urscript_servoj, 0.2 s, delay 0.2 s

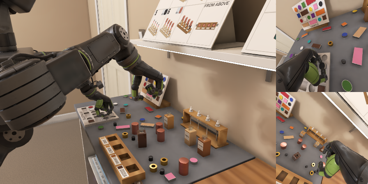R joints 144 78 -124 127 -97 74 -131, 411 -309 212, 0 1 -100, 100 2 0, 18, tips 17 24 106, 17 70 108, 6 43 74, -10 40 66, -21 39 60. L joints 89 24 -106 132 51 -98 142, 360 55 19, -1 -18 -98, -87 -48 10, 11, tips 18 -28 107, 18 -64 108, 6 -44 63, -10 -42 56, -22 -42 50. Torso joints 315. Base. Camera 126 -876 448, 38 87 -31, 91 -42 -4
servoj([2.5166, 1.3620, -2.1605, 2.2205, -1.6974, 1.2847, -2.2936]) # right
rq_move(208) # right
set_thumb([0.017, 0.024, 0.106]) # right
set_index([0.017, 0.070, 0.108]) # right
set_middle([0.006, 0.043, 0.074]) # right
set_ring([-0.010, 0.040, 0.066]) # right
set_little([-0.021, 0.039, 0.060]) # right
servoj([1.5458, 0.4249, -1.8438, 2.3014, 0.8971, -1.7023, 2.4776]) # left
rq_move(225) # left
set_thumb([0.018, -0.028, 0.107]) # left
set_index([0.018, -0.064, 0.108]) # left
set_middle([0.006, -0.044, 0.063]) # left
set_ring([-0.010, -0.042, 0.056]) # left
set_little([-0.022, -0.042, 0.050]) # left
set_torso([0.315])
set_base([0.000, 0.000, 0.0000])

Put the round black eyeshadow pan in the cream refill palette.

set_index([0.017, 0.070, 0.107]) # right
set_little([-0.022, 0.040, 0.059]) # right
servoj([1.5353, 0.4329, -1.8499, 2.2940, 0.8836, -1.6869, 2.4710]) # left
rq_move(255) # left
set_thumb([0.018, -0.034, 0.104]) # left
set_index([0.019, -0.058, 0.105]) # left
set_middle([0.006, -0.045, 0.063]) # left
set_ring([-0.010, -0.042, 0.057]) # left
set_little([-0.021, -0.042, 0.050]) # left
set_base([0.000, 0.000, 0.0001])
